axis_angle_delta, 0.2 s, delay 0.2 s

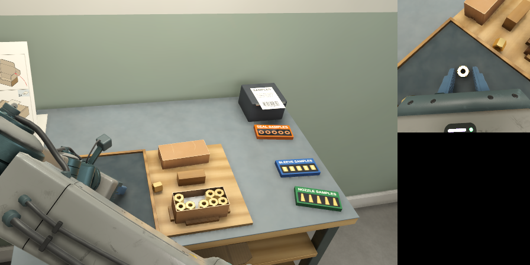R 559 167 830, 45 -44 -78, -70 -71 0, 35. Base. Camera -36 171 1509, 72 -25 -65, -25 -96 9

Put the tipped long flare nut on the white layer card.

position: 0.0 -0.1 0.4; rotation: 0.55 0.65 0.53 17.2
base: 0.0 0.0 0.0
